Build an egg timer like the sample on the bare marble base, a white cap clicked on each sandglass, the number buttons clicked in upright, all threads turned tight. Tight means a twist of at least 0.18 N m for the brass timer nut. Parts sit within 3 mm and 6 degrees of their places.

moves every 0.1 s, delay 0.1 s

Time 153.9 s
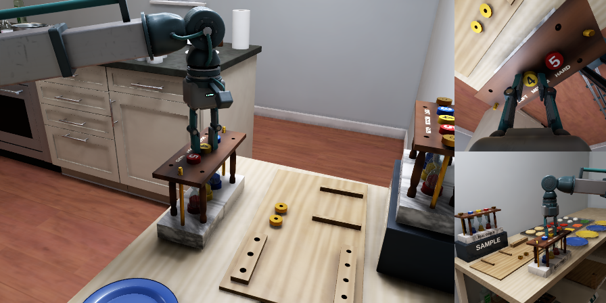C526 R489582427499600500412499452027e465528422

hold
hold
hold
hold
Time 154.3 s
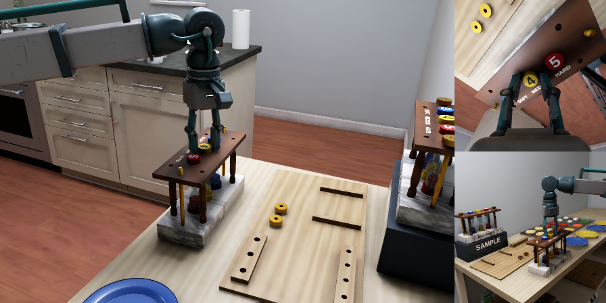C526 R489582427499600500412499452037e465529422

R500499500
R500494500
R500488500
R503479499500496499500
R507473499500491499500
R518477498500477500500
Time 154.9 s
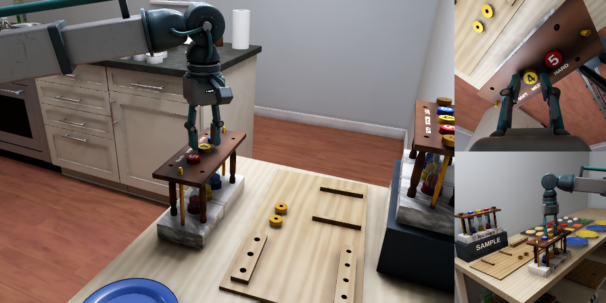C526 R489579427500600500413500451037e465526422

R529486498500463500503
R539497498500450500500
R544505497500443500505
R547518497500439500500
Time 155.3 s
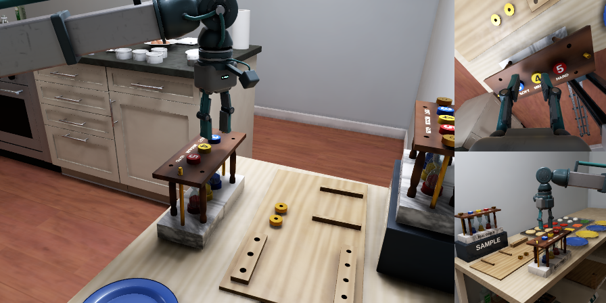C526 R496573427500600500433500425040e472521422

R548530497500438500500
R546543497500439500500
R544552497500442500500
R541557497500445500500
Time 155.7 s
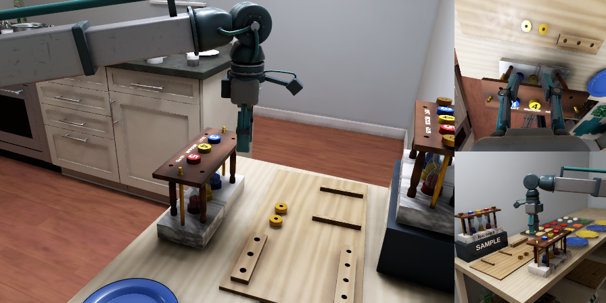C526 R511581426500600500494500400042e487527421

R540560497500447500500
R536559497500452500500
R532556498500457499500
R524545498500468499500
